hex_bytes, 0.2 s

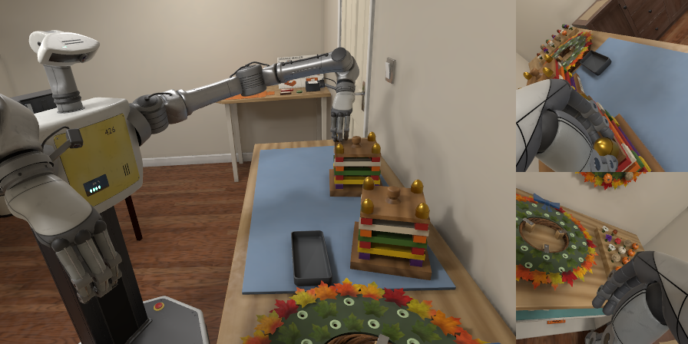R -247 298 352, 0 100 0, 79 0 -61, 30, tips 15 28 134, 25 73 135, 7 74 135, -11 74 132. L 246 387 1092, 1 100 -1, 31 0 95, 18, tips 16 -33 134, 25 -66 135, 6 -68 135, -11 -63 132. Base. Camera 558, -3 42 91, 100 8 0

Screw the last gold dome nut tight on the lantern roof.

800800800800800800B5F8008008008008008008008008008008008008027F37FD8148108BFD1E7FF88382680D7A681A8007BF80F800800800800800802
